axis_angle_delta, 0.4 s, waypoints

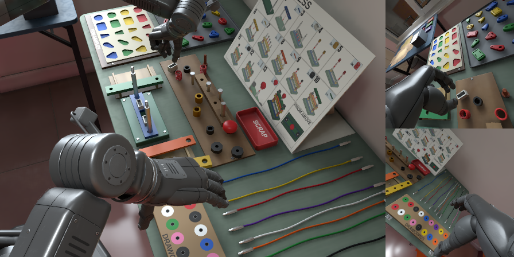R 439 -256 246, 0 0 -100, 97 25 0, 96, tips 15 -12 123, 21 106 124, 4 106 125, -13 107 122, -28 104 102. L 566 344 68, -1 0 -100, 41 -91 0, 20, tips 15 -29 125, 24 -64 126, 6 -64 125, -10 -40 66, -21 -39 59. Camera 377 -574 784, 18 64 -74, 96 -28 -1

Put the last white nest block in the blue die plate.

right position: 0.0 0.0 0.0
left position: 0.6 0.6 -4.0; rotation: 0.07 -0.14 0.99 2.4; gripper: 2.0; thumb: 0.0 0.0 0.0; index: 0.0 0.0 0.0; middle: 0.0 0.0 0.0; ring: 0.0 0.0 0.0; little: 0.0 0.0 0.0
